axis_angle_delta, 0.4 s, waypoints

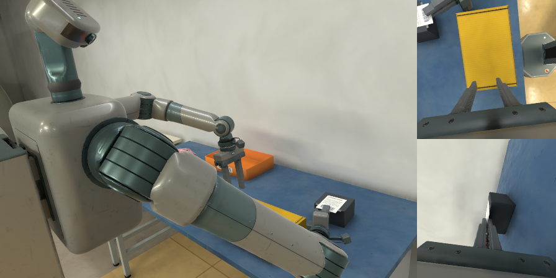R 833 -160 78, 93 38 -4, -4 -1 -100, 3. L 640 119 159, 1 -14 -99, -100 -4 0, 57. Base. Camera -156 -707 751, 61 73 -31, 74 -66 -11

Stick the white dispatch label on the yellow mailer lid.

right position: -0.1 -0.1 -0.1; rotation: -0.91 -0.36 -0.21 0.1; gripper: 0.0
left position: 0.0 0.0 0.0
base: 0.0 0.0 0.0
